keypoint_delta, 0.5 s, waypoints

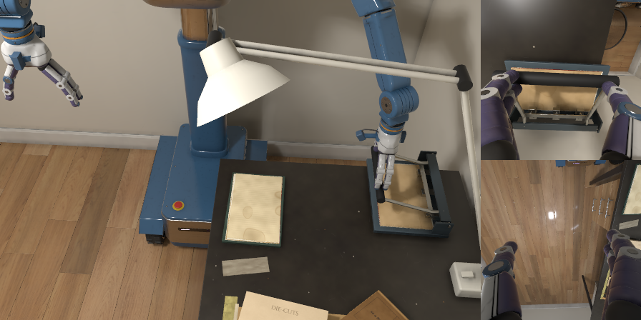R -429 693 830, 0 100 -1, 100 0 -7, 126, tips 0 -75 146, 12 74 147, -12 74 147. L 380 1020 918, 0 100 1, 9 -1 100, 121, tips 0 71 144, 12 -68 146, -12 -67 147. Camera 1143, 0 73 68, 100 0 0

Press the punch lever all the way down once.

R504502498499500501499501501 L498536506498500498500502507t500497502i500500500m500500499
